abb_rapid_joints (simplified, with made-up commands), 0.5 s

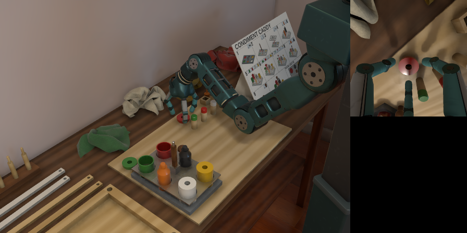R joints -17 33 87 18 -84 155, 571 182 44, 0 0 -100, -70 -72 0, 68, tips 0 -42 153, 37 21 152, -37 21 153. Torso joints 605. Base. Camera -532 614 887, 76 -28 -59, -37 -93 -5
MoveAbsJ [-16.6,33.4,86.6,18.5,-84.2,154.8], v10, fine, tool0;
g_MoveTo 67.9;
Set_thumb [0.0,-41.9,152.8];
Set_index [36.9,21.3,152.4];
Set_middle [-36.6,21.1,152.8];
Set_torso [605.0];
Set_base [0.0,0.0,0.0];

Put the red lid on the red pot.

MoveAbsJ [-16.5,32.3,84.6,18.6,-81.4,153.8], v40, fine, tool0;
g_MoveTo 29.0;
Set_thumb [0.0,-12.6,144.8];
Set_index [5.6,2.5,141.7];
Set_middle [-5.2,2.3,141.8];
Set_base [-0.2,0.0,0.0];
